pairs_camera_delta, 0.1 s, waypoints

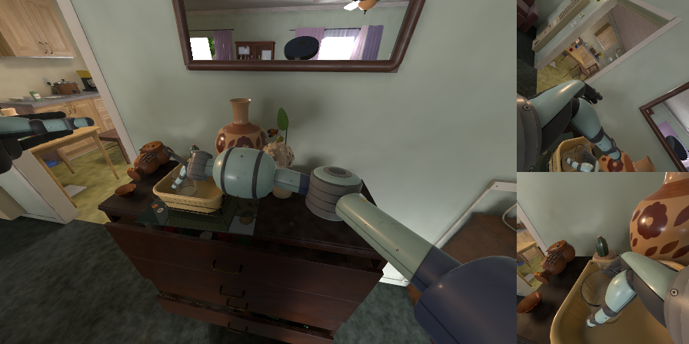R -270 20 621, -68 52 51, 21 -53 82, 91, tips 15 -6 124, 21 101 126, 4 100 126, -13 98 121. L -348 -96 320, 47 -46 75, 88 19 -44, 96, tips 15 12 123, 21 -106 124, 4 -106 125, -13 -107 122. Camera 458, 0 -84 -54

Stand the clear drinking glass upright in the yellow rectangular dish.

R: position x=+8 y=-13 z=-10 rotation rx=-0.1 ry=-0.2 rz=-0.5 grip=-2 thumb thumb_x=+0 thumb_y=+1 thumb_z=+0 index index_x=+0 index_y=-1 index_z=+0 middle middle_x=+0 middle_y=-2 middle_z=+0 ring ring_x=+0 ring_y=+0 ring_z=+0 | L: position x=+3 y=+0 z=-1 rotation rx=+0.1 ry=+0.1 rz=+0.0
